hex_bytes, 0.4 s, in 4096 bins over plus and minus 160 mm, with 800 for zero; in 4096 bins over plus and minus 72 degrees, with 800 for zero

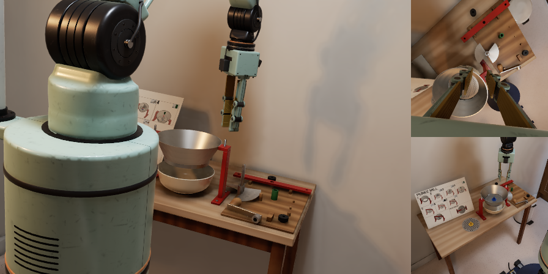R 123 371 1476, -1 100 0, 41 1 -91, 42. Camera 623, 3 28 96, 99 -11 0

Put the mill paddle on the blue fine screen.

A3D942AFA800800800C33
